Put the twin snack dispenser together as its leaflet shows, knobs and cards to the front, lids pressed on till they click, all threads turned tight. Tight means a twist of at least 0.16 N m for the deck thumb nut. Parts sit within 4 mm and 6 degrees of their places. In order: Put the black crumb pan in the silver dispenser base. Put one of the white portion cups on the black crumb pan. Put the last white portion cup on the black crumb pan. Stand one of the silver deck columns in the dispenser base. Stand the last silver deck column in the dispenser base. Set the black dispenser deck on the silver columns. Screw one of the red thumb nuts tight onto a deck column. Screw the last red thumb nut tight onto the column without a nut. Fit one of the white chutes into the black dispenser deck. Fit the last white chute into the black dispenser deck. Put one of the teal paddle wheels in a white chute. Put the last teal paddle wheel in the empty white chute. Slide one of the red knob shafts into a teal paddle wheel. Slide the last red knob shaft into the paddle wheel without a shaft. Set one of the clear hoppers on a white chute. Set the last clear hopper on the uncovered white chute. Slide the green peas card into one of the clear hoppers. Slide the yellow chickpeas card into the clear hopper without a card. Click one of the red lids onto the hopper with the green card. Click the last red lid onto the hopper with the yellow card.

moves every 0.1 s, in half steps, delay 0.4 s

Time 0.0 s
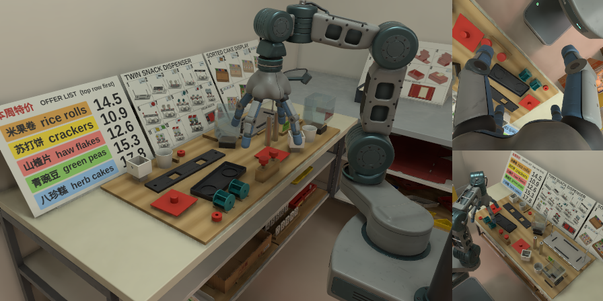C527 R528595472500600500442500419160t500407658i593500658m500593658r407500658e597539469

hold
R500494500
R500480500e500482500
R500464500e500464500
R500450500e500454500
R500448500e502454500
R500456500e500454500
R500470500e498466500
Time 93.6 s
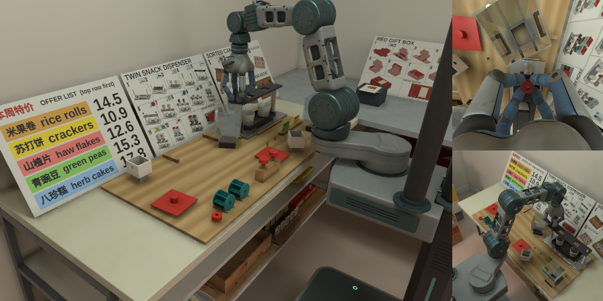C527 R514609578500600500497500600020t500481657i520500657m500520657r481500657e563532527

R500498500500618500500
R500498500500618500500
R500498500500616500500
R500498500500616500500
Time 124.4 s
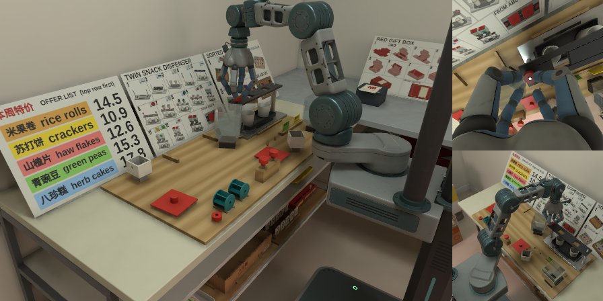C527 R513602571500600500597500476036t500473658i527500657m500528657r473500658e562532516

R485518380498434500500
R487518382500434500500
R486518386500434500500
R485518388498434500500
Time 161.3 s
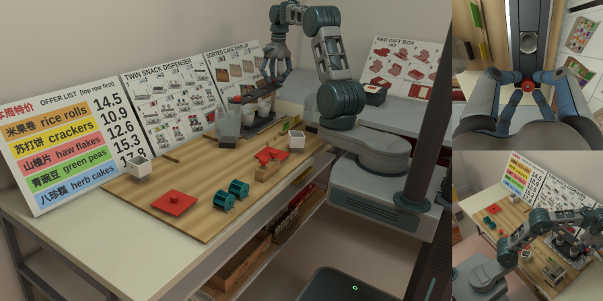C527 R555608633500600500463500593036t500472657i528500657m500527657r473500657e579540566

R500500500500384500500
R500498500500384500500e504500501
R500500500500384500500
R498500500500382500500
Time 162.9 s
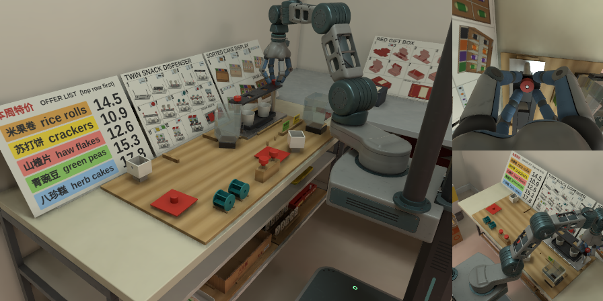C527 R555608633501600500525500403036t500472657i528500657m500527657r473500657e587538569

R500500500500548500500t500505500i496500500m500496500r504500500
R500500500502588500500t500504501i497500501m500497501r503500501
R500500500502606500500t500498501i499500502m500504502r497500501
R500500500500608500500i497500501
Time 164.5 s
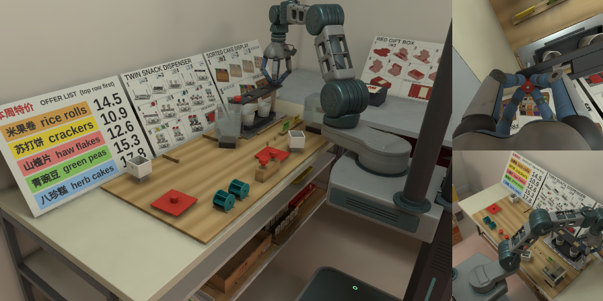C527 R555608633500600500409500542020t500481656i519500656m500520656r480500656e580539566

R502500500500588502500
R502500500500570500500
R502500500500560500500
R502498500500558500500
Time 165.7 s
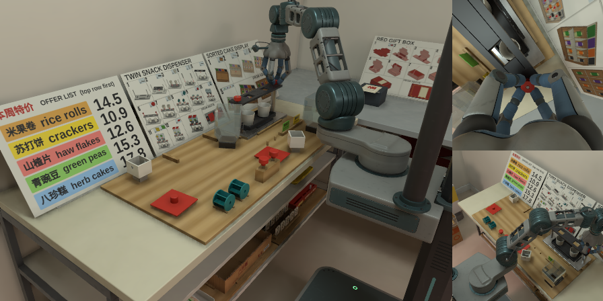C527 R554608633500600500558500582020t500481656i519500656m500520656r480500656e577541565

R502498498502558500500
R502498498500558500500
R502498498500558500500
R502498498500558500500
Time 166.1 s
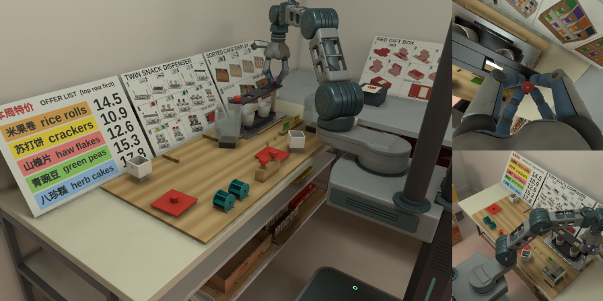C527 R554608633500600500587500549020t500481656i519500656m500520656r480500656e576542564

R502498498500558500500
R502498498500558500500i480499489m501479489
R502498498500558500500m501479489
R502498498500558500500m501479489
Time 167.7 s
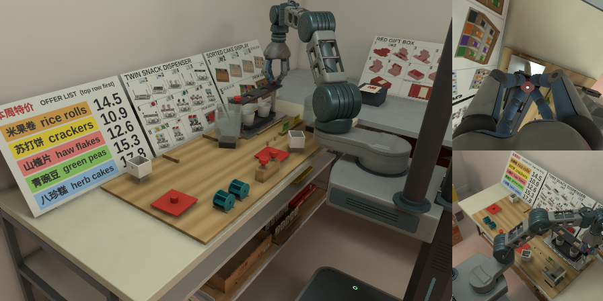C527 R555609634500600500545500411020t500481656i519500656m500520656r480500656e574544564

R500498498500490500500t500499500i501500500m500501500r499500500
R500498498500450500500t500497500i503500500m500503500r497500500
R500500500500408500500t500495499i505500499m500505499r495500499e502498500
R500500500500388500500t500494500i506500500m500506500r494500500
R500500500500386500500t500493500r494500500
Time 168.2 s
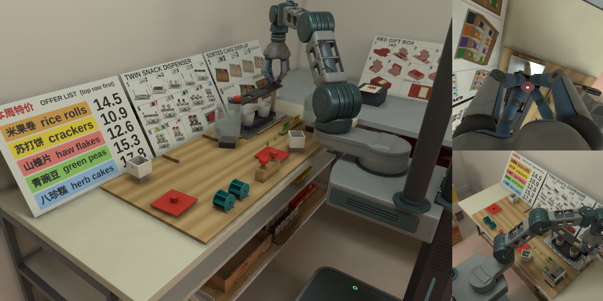C527 R555608634500600500546500411021t500480657i520500657m500521657r479500657e574544564

R500500500500386500500t500496501r497500501
R500500500500386500500t500499501
R500500500500384500500e503496503
R500500500500384500500
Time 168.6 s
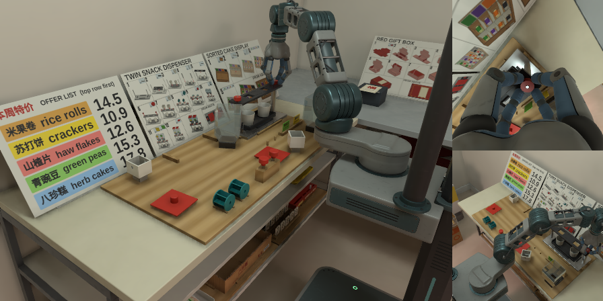C527 R555608633500600500591500458033t500474657i525500657m500526657r474500657e575543564

R500500500498386500500
R500498500498386500500
R500498500500386500500
R500500500500386500500e504498501
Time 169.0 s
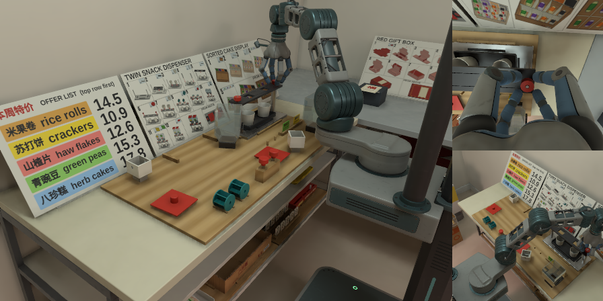C527 R555608633500600500592500540037t500472658i527500657m500528657r472500657e576542564

R500500500500386500500
R500500500500386500500
R502498500500386500500
R500500498498386500500
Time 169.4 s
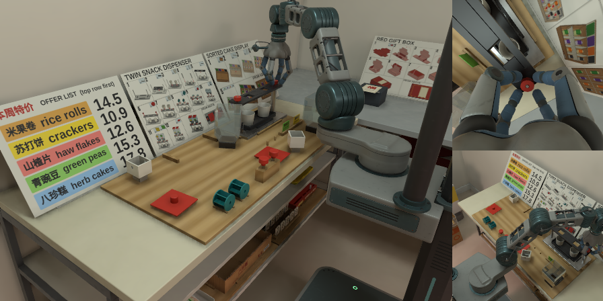C527 R555608633500600500531500595037t500472658i527500657m500528657r472500658e577541565

R500500500498386500500
R500500500500386500500
R500500500500386500500
R500500500500392500500
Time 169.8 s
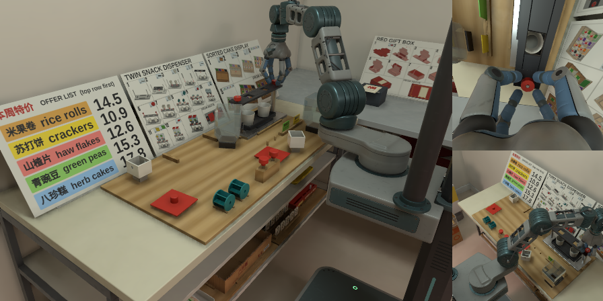C527 R555608633500600500449500586037t500472658i527500657m500528657r472500658e579540566

R500498500500432500500
R500498500500476500500
R498500500500496500500
hold
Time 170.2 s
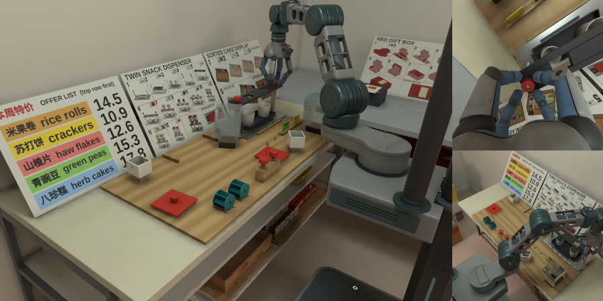C527 R555608633500600500402500520037t500472658i527500657m500528657r472500658e582539567

R500500500t500505500i495500501m500495501r506500500
R500500498500504500500i491500501m500490501r510500500
R500500500500510500500t500506500i496500500m500495500r505500500
R500500500500526500500t500506500i494500500m500494500r505500500
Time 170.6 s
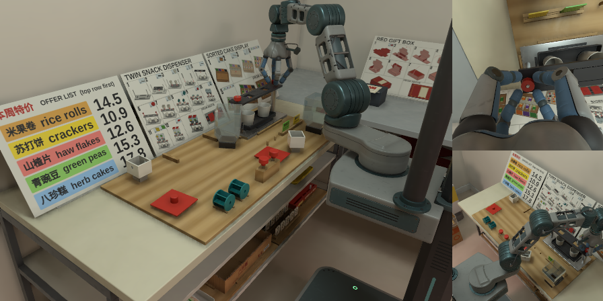C527 R555608633500600500400500499037t500472658i527500657m500528657r472500658e582539567

R502500500500546500500t500503499i495500498m500494498r505500498e489502495
R500500500500556500500t500508496i485500493m500485493r514500493
R500500500500558500500t500512493i477500487m500476487r521500488
R500498500500556500500t500514492i476500486m500475485r524500486
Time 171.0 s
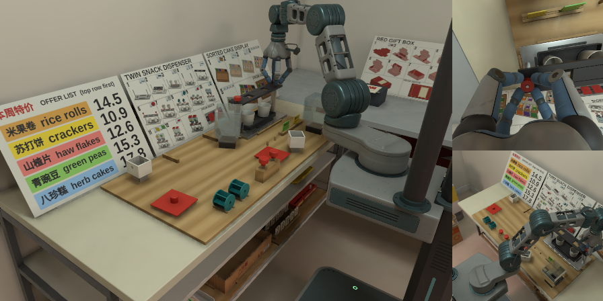C527 R555608633500600500400500505026t500477658i522500658m500522658r478500658e582539567

R500498500500556500500m500476486r523500487
R500498500500556500500
R500496500500558500500
R500496500500558500500
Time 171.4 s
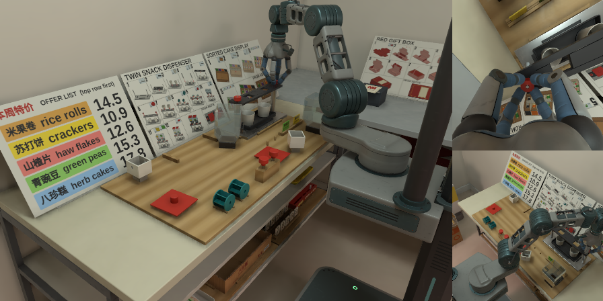C527 R555608633500600499410500543020t500480657i520500657m500520658r480500657e580539566

R500496500500556500500
R500496500500556500500
R500496500500556500500
R500496500500556500500
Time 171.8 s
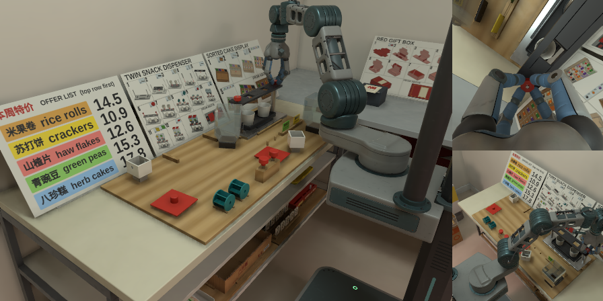C527 R555608633500600499436500577020t500480656i519500657m500519657r480500657e579540566

R500496500500558500500
R500496500500558500500
R500496500500556500500
R500496500500556500500
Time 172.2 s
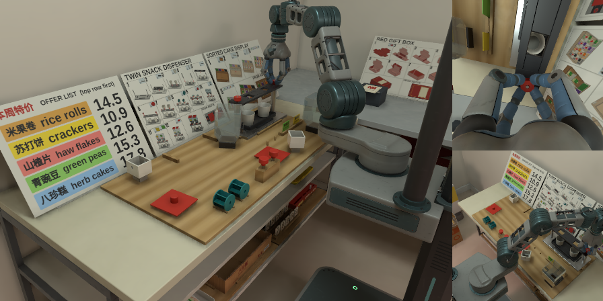C527 R555608633500600499472500596020t500480656i519500657m500519657r480500657e578540566

R500496500500558500500
R500496500500558500500
R500496500500556500500
R500496500500556500500
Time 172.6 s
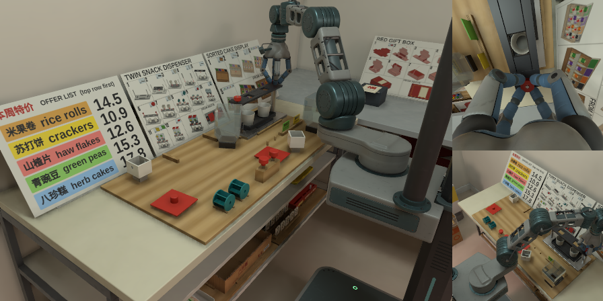C527 R555608633500600500514501599020t500480656i519500657m500519657r480500657e578541565

R500496500500558500500
R500496500500558500500
R500496500500556500500
R500496500500556500500e495508497
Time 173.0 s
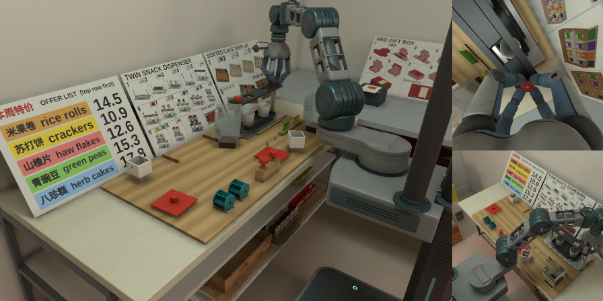C527 R555608633500600500554501584020t500480656i519500657m500519657r480500657e577541565

R500496500500556500500
R500496500500544500500
R500500500500484500500
hold
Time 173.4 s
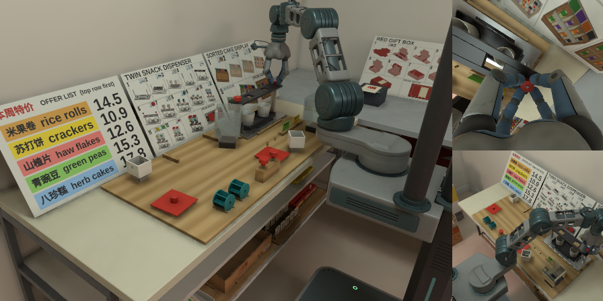C527 R555609633500600500583501555020t500480656i519500657m500519657r480500657e576542565

hold
hold
hold
R500500500500506500500
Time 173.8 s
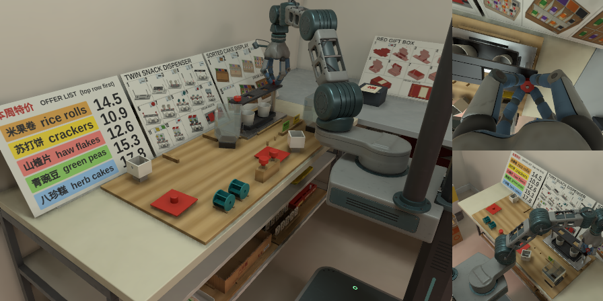C527 R555609633500600500589500546020t500480656i519500657m500519657r480500657e576542565

R500500500500514500500
R500498500500518500500
R500498500500518500500
hold
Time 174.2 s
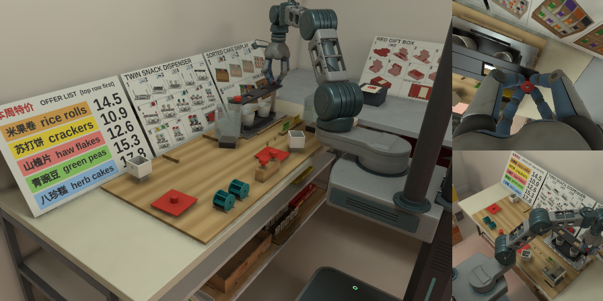C527 R555609633500600500589500546020t500480656i519500657m500519657r480500657e576542565

R500500500500504500500
hold
hold
Rt500506497i488501494m500487494r512501494
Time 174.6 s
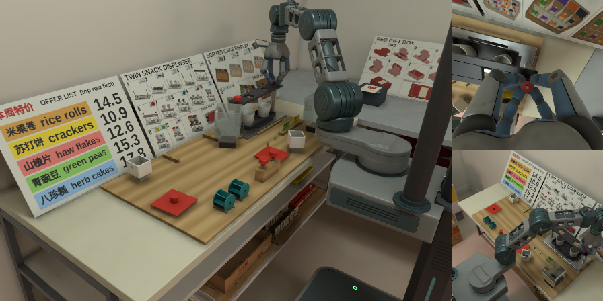C527 R555609633500600500593500536020t500480656i519500657m500519657r480500657e576543565

Rt500499500i501500500m500499500r501500500
Rt500498500i502500500m500502500r498500500
Rt500496500i504500500m500504500r496500500
Rt500494500i507500500m500508500r494500500
Rt500494501i507500500m500507500r494500500
Rt500497501i505500500
Ri502500500m500502500r498500500
hold
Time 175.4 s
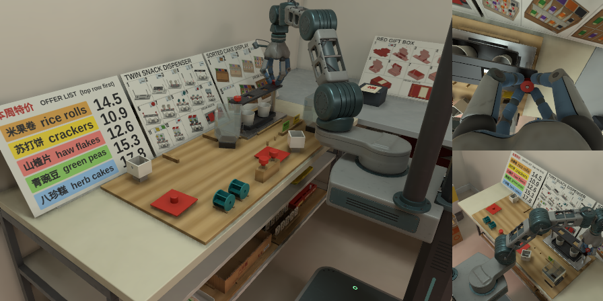C527 R555609634500600500594500535029t500476656i523500657m500524658r476500657e576543565

hold
R501478496t500488500i512500500m500512500r488500500
R501458486500498500500t500484500i515500500m500515500r484500500
R506462454500488500500r486500500
R509482420500474500500
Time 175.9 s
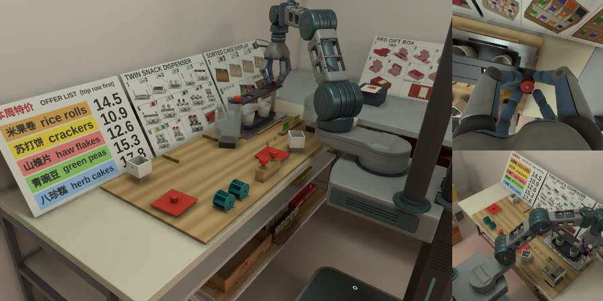C527 R555609633500600500594500535037t500473657i528500657m500528658r472500657e576543565

R511500394500462500500i503500500
R513512382500454500500
R516524379498448500500
R516528379498444500500
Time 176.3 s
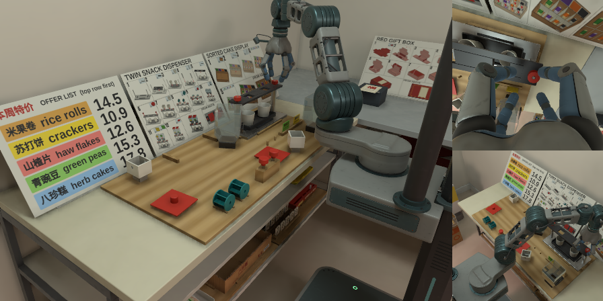C527 R556602624500600500590500544066t500457657i542500657m500542658r457500657e577537555

R516532379498442498500
R514534380498440498500
R514536380498442498500
R516536381498444500500
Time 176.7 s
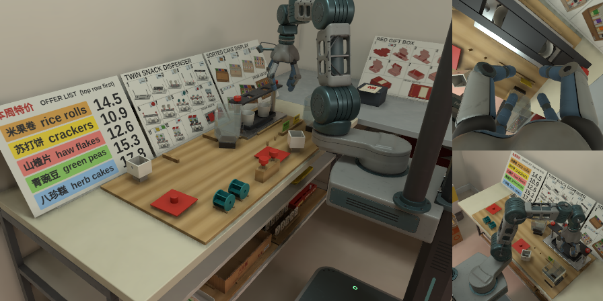C527 R559607599499600500568501574068t500457657i543500657m500543658r456500657e579528531

R516536381498446500500
R513538384498450498500
R512536398498462498500e509508414
R510532414498472498500e497504428
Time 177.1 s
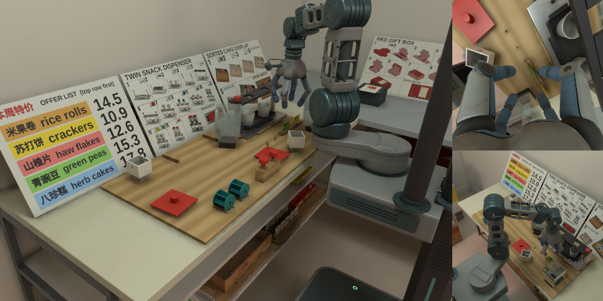C527 R562614573499600500531500595068t500457657i543500657m500543658r456500657e583526508

R508528434e495500448
R505522456498496500500e497498469
R502512480e497498487
R501504494
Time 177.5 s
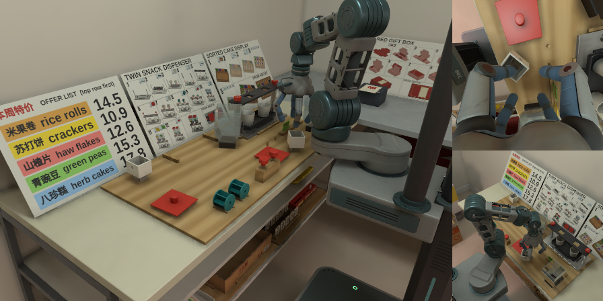C527 R565622551499600500501500600068t500457657i543500657m500543658r456500657e585528488

hold
hold
hold
hold
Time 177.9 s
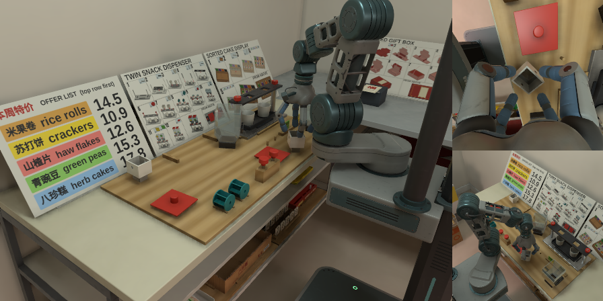C527 R565625545499600500499500600068t500457657i543500657m500543658r456500657e585527484

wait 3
R500512502
R500526502
R500536502e487492522
R500536500e483492523
R500530498
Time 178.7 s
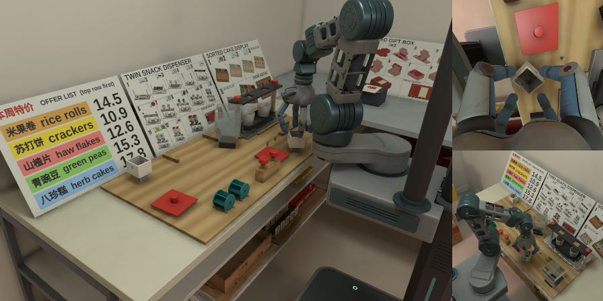C527 R565626546500600500499500600068t500457657i543500657m500543658r456500657e585527485

R502522500
R502512502
hold
hold
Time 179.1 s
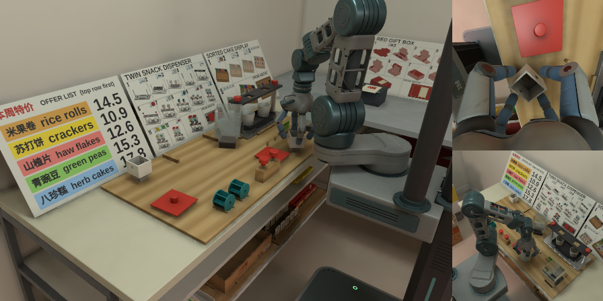C527 R565633546500600499500501600068t500457657i543500657m500543658r456500657e582526490

R500500500
Rt500506500i494500500m500493500r506500500
Rt500512500i488500500m500487500r512500500
R500500500500498500500t500512500i488500500m500487500r512500500
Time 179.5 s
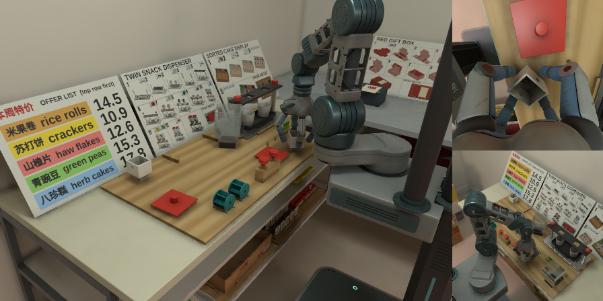C527 R565635546500600500499500600068t500457657i543500657m500543658r456500657e582526491

Rt500511500i489500500m500494500r512500500
Rt500505498i495500498m500491497r505500498
Rt500514493i481500491m500476489r517500491
Rt500522488i469500482m500463480r530500483
Rt500525488i466500481m500461478r532500482
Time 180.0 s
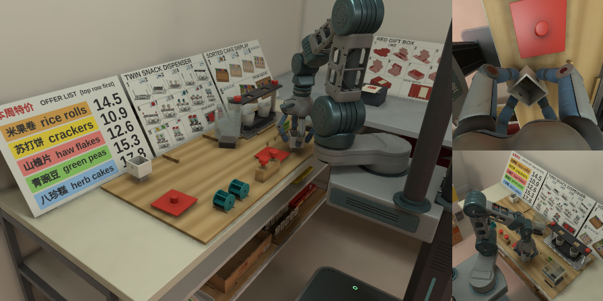C527 R565635546500600500499500600052t500465658i534500658m500536659r467500658e582526491

Rt500524489i467500482m500462479
Ri468500483r531500484
hold
hold
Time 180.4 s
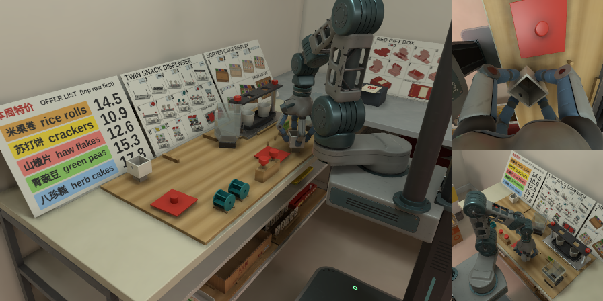C527 R565635546500600500499500600049t500466656i532500656m500534658r469500656e582526491

R500478502
R499456506500502500500
R494436517500510500500
R488424536500516500500
R482424564500520500500
R475430587498526500500
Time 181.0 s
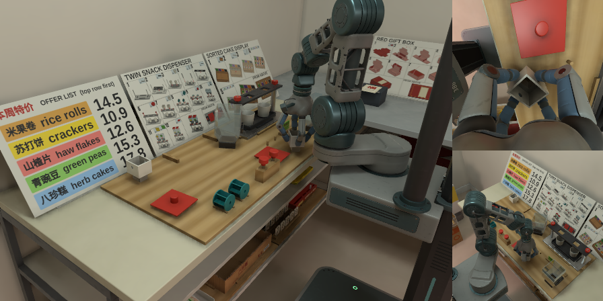C527 R565632546500600500499500600049t500466656i532500656m500534658r469500656e582526488

R470444602498528500500
R466454609500530500500
R466460611500530500500
R468460612500530500500
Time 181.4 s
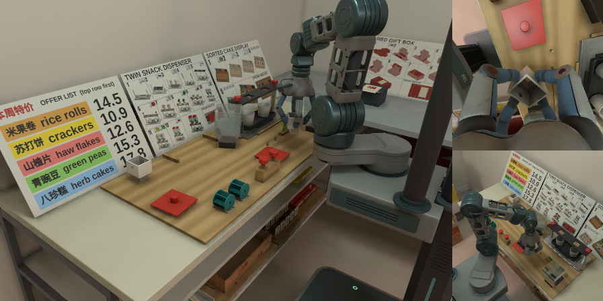C527 R562616556500600500511500599049t500466656i532500656m500534658r469500656e582526493

R468462612502530502500
R466462611502530502500e476526601
R466462611502528502500
R466468609502526500500
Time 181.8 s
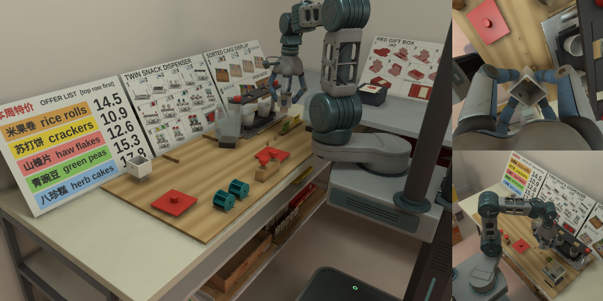C527 R555606578500600499533501595049t500466656i532500656m500534658r469500656e577527515

R472480600502520500500
R475496585500514502500
R483512558
R490524535502502502500
